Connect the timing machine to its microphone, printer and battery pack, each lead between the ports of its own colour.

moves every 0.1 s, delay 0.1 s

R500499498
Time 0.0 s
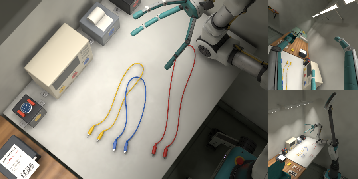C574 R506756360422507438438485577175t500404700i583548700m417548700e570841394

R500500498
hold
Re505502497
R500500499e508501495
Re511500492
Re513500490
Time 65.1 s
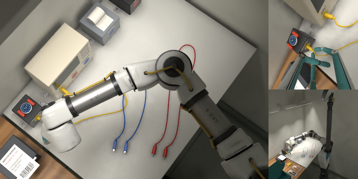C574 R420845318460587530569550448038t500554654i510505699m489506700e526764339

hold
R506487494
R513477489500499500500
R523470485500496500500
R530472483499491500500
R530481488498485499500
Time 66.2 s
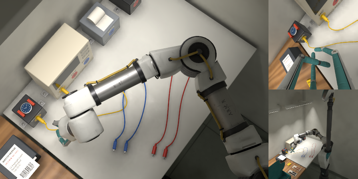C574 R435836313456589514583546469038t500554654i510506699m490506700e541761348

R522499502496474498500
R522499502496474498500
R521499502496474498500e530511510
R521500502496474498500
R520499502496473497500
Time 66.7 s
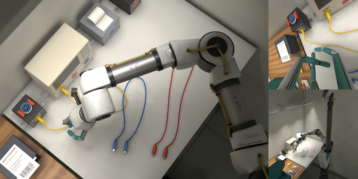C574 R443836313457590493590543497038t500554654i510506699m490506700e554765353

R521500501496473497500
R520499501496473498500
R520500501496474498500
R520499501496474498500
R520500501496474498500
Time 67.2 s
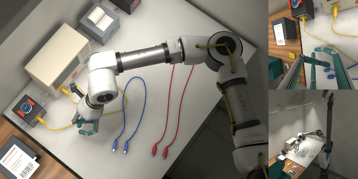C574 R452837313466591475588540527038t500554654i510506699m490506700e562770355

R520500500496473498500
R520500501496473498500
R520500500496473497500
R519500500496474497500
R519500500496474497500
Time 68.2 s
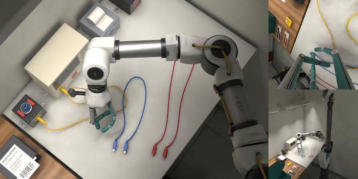C574 R470839312499588452553542574038t500554654i510506699m490506700e560775354

R525518498497478498500
R523518498497481498500
R520515498498484498500
R516512498499488498500
R511507499499492499500
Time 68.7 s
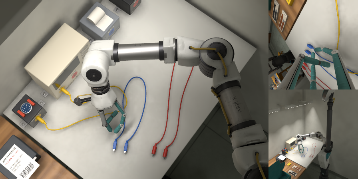C574 R480845312515585450532544584038t500554654i510506699m490506700e558779354

hold
hold
hold
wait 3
R500503492
R499506486
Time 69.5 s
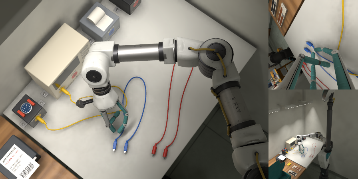C574 R482847312518585450528544585038t500554654i510506699m490506700e558780354

R499511481501500500500
R498513481
R499514485
R499513490
R500509494
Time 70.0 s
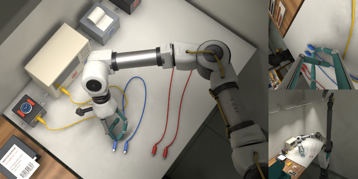C574 R482852307518585451528543586038t500554654i510506699m490506700e557782353

hold
hold
hold
hold
R500499499
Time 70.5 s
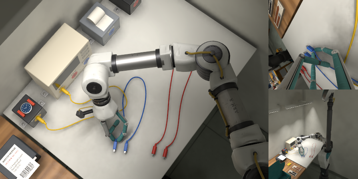C574 R482854306518585451528543586038t500554654i510506699m490506700e557783353

hold
hold
hold
Ri496497500m504498500
hold
Ri496498500
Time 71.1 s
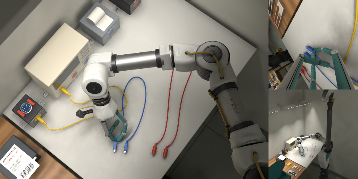C574 R481854306518585451528543586036t500554654i509504700m491505700e557783353

Ri493498499m505498499
Ri491498498m507497498
Ri489498497m510497497
Ri488499496m513497495
Ri487499495m515497494
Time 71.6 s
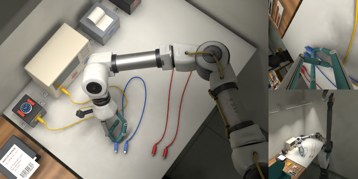C574 R481854306518585451528543586034t500554654i507503700m492503701e557783353

Ri487500494m517497493
hold
hold
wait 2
R500497499
R500495499
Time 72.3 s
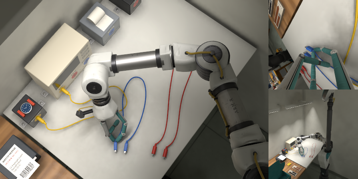C574 R481854306518585451528543586033t500554654i508503699m494504699e557783353

R500493499
R501491498
R501488498
R501483498
R500479499
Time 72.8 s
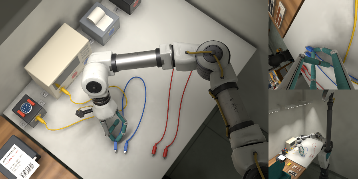C574 R482851306518585451528543586033t500554654i508503699m494504699e557782353

R500478499
R500480499
R500486498
hold
hold
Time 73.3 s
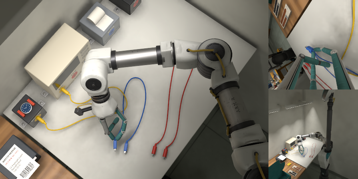C574 R481844306518585451528543586033t500554654i508503699m494504699e557779353

R500498499
hold
hold
Ri484493491m514492491
Ri483493491
Ri483495492m514494492
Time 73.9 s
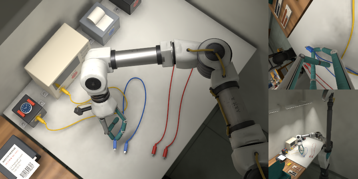C574 R481844306518585451528543586033t500554654i508502699m494503699e557779353

Ri485501494m514499494
Ri486501495
hold
hold
hold
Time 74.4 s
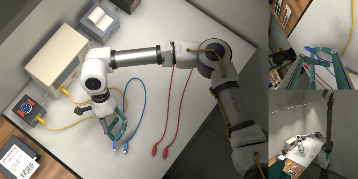C574 R481844306518585451528543586032t500554654i507499697m493500697e557779353

hold
R500495503503503501500
R500491507506507503500
R500488512510511505500
R500488515513514506500
R500491517515516506500e525482506
R499495517517517507500
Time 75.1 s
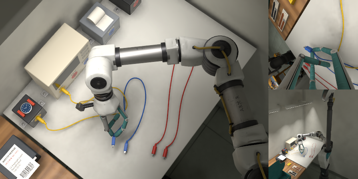C574 R481841310510590457534538586032t500554654i507499697m493500697e561776355

R499497517518518507500
R499498516518518508500
R499498516518518508500
R499499516518518508500
R499499516518519508500
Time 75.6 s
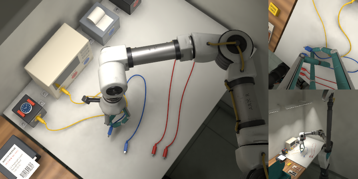C574 R479841318493597478552522583032t500554654i507499697m493500697e570770356

R498499516518519508500
R498499516518519508500
R497499516518518508500
R497500515518518508500
R497500515519518508500
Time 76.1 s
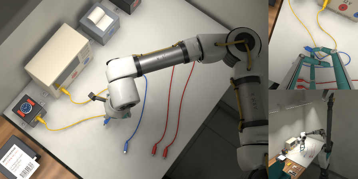C574 R478841327481598506570510571032t500554654i507499697m493500697e573766357

R497501515519519508500
R497501515519519507500
R496501516518519508500
R496501516518519508500
R496501516518519508500
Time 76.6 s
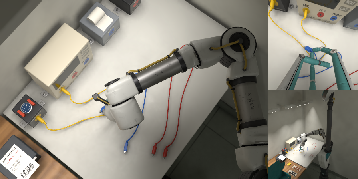C574 R476842335476591535585502553032t500554654i507499697m493500697e568764356

R496501516518519508500e473499495
R496501516519519508500
R496502516519519508500
R495502516519518507500
R495503516518518507500
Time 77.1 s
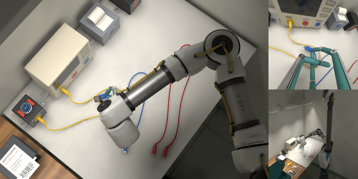C574 R474842344479576561595502530032t500554654i507499697m493500697e557764354

R494503517518518507500e461501486
R495503517518519508500e458494483
R494502517519519508500e452486478
R494502517519519508500e451486475
R494502518519518508500e453487473
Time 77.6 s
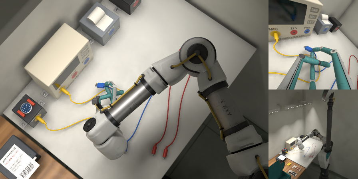C574 R473842353490558581599508507032t500554654i507499697m493500697e541764348

R494502519518518508500e452491469
R493502519517517507500e458497471
R491504518516516507500e462507473
R488506517514514506500
R485509516512512505500
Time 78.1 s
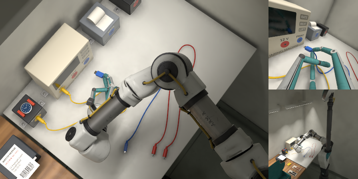C574 R471842361507536593597519486032t500554654i507499697m493500696e523761336

R484510514509510504500
R485509511507507503500
R489506507505504502500
hold
hold
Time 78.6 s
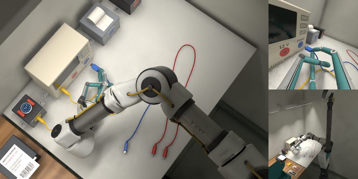C574 R466846367518525595593526476032t500554654i507499697m493500696e514769329

hold
hold
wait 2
R498498501500501501500
R495498503
R493498504
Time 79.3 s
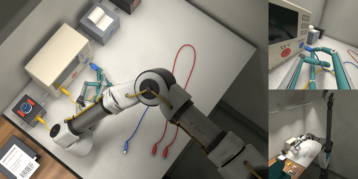C574 R465846368518524595593527475032t500554654i507499697m493500697e514770329

R492499504501501501500
R493499503
R494499502
R496498502
R496498502500500500500
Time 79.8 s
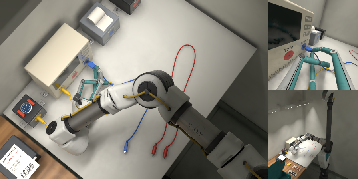C574 R463846370519524595592528475032t500554654i507499697m493500697e512771328

R496498502
R496498502
R497499501
hold
hold
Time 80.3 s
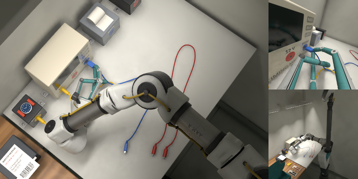C574 R461846370519524595592528474033t500554654i507502697m493503697e512771327

hold
R498498501498498496500
R496497502496496492500
R495496502495495489500
R494496502495495488500
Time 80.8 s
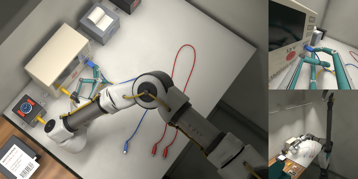C574 R461846371519525595594525475033t500554654i507503697m493504697e512771327

R495497502496496491500
hold
hold
hold
hold
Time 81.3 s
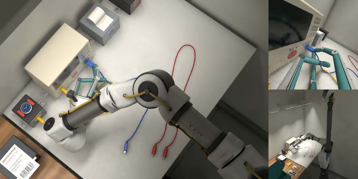C574 R460845371518527595597513478035t500554654i507506697m493506697e512769327

R496499502
R494499502
R492499503
R492499503
hold
Ri485491494m513489494
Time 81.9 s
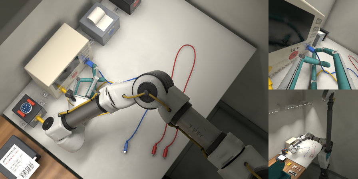C574 R459845371518527594597513478037t500554654i508507698m494509697e512769327

Ri485490494m513488494
R496500502m513487494
hold
hold
hold
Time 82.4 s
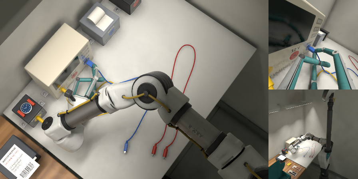C574 R458845371518528594597513478038t500554654i508508698m493509697e511769326

R494499503
R493499504
R491499505
R490499505
hold
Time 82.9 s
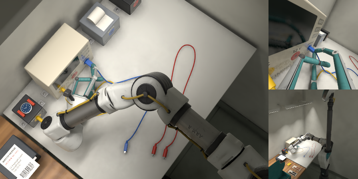C574 R457846372518528594597513478038t500554654i507509698m493509697e511770326

hold
hold
hold
R499499502
R503499500
R507499499
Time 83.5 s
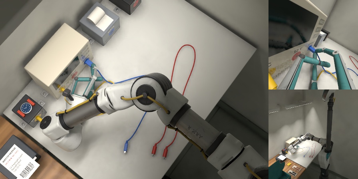C574 R457846372518528594597513478039t500554654i508510698m494510697e511770326

R510500498
R511500497
R511500496
R508499496
hold
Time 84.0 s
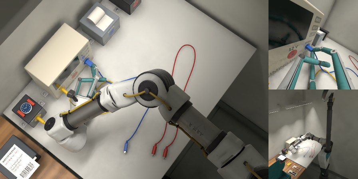C574 R460846371517527595597513479032t500554654i507499697m493499696e513769328

Ri486501496m512500496
Ri487502496
hold
Ri488501496
Ri508505502m492505502
Ri514508503m486508503
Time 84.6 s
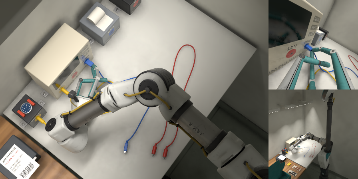C574 R461846371517527595597513479031t500554654i505498696m494497696e513768328

Ri520511504m480511504
Ri508506503m493506503
Ri495500501m506500501
Ri489498500m511498500
Ri491498499m509498500
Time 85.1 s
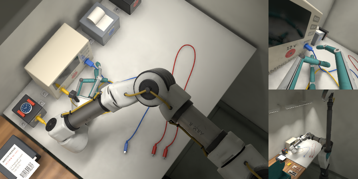C574 R461846371517528595597513479050t500554654i519507700m481507700e513768328

hold
Rm503500500
Ri499500500
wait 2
R499493487
R500487476
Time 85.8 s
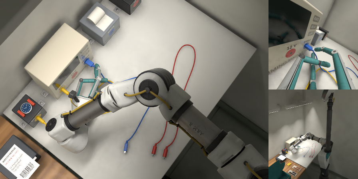C574 R461846371517528595597513479039t500554654i510506699m488506700e513769328

R505473467499498499500
R513463466497496499500e506466503
R517466472492492497500e515456509
R517477477487489495500e522458514
R516488481484486494500e528466518
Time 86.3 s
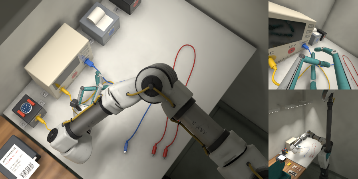C574 R464836360512532594598511484038t500554654i510506699m490506700e514760329

R514494483482485493500
R513496484482484493500
R513496484482484493500
R512496484482484493500
R512496484482484493500e544491525
